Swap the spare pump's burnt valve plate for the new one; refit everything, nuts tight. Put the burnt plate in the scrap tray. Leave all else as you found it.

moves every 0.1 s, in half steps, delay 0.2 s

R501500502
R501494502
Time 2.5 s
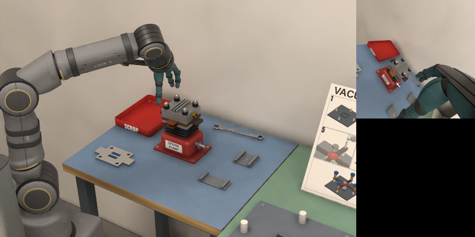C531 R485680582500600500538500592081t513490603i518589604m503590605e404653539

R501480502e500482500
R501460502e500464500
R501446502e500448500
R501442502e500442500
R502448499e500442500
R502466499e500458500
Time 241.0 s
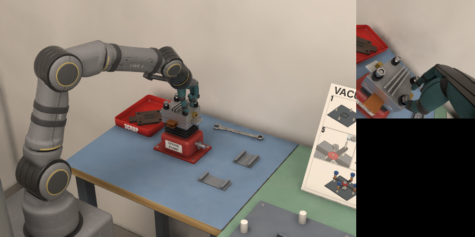C531 R498712619500600500558500582014t506520604i513555605m505537562e426645550

R474500457t507509499
R496498462t501502500
R514500474t498499500
R524500480i500499500
R530502478
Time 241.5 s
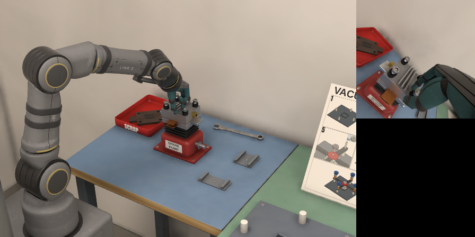C531 R492712615500600501557499582009t515525604i513557605m505537562e421643545

R533500481i499494499
R537500505i500491498
R538500536i501491498
R525502546i500498500
R506502539i500501501
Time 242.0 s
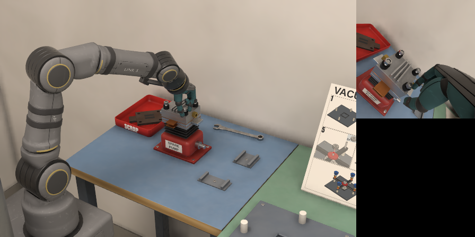C531 R497712612500600500558500582011t513523604i513556605m505537562e423643546

R487500525
R479498521i500501500
R474500520
R471500518t507502500
R462500493t508505500
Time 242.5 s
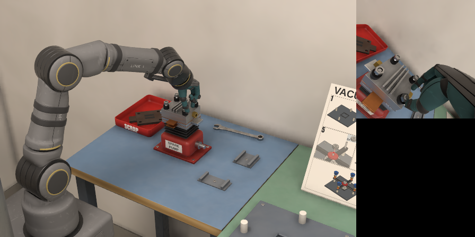C531 R499712619500600500558500582012t507521604i513555606m505537562e426645551

R457500469t510509500
R474500457t507509499
R496498462t501502500
R514500474t499499500
R524500480t497498500
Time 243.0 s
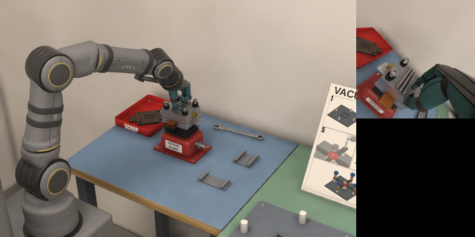C531 R492712617500600500558499582009t514524604i513555605m505537562e421643546

R530500478
R533500481i499495499
R539500504i499492499
R539500533i500491498
R527502545i500497499
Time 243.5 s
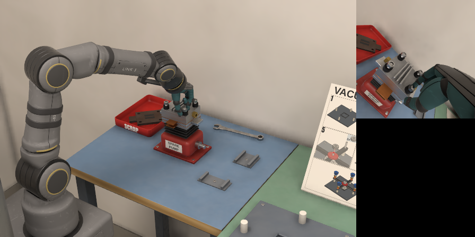C531 R496712613500600500557500582013t513523604i513561606m505537562e422643546

R506502539i500501500
R487500525
R479498521
R474498520t503501500
R471500518t506501500
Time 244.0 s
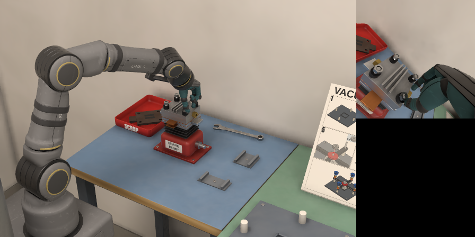C531 R500712618500600500558500582011t510522604i513555605m505537562e426645551

R460500494t508503500
R456500470t510507500
R473500460t510509499
R496498462t503503500
R514500474t499500500
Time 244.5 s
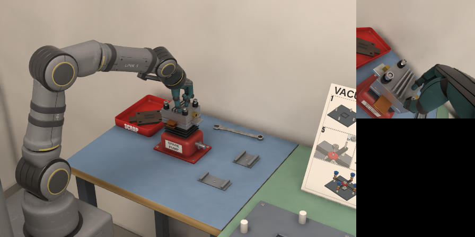C531 R494712619500600500557500582012t512521604i513555605m505537562e423644548

R523500479
R529500476
R534500478t499499500i499496499
R539500504i499492499
R540500535i500491499
